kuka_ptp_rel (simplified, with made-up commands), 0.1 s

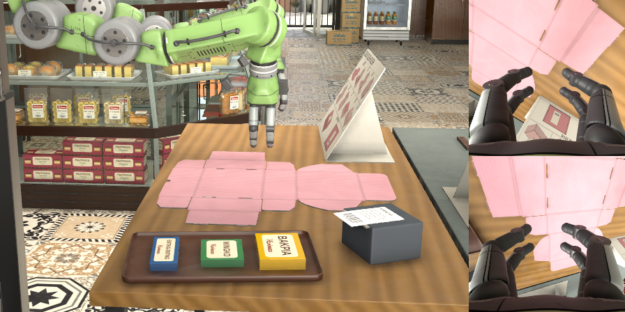R joints 4 19 48 35 149 130 43, 611 -167 171, -1 26 -97, 1 97 26, 47, tips 18 -31 147, 18 31 147, -18 31 147, -18 -31 147. L joints 7 25 28 54 62 -133 -16, 622 204 158, 5 -22 -97, -47 86 -22, 46, tips 18 31 146, 18 -31 147, -18 -31 147, -18 31 147. Torso joints 789. Base. Camera 651 -1790 571, -6 96 -27, 100 6 0

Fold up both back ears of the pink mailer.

R: PTP_REL {A1 0.76, A2 3.66, A3 -3.96, A4 -1.72, A5 2.55, A6 -2.63, A7 0.42}
R: GRIP(47.5)
L: PTP_REL {A1 0.09, A2 3.63, A3 -3.32, A4 -2.35, A5 0.47, A6 1.55, A7 -8.63}
L: GRIP(46.8)
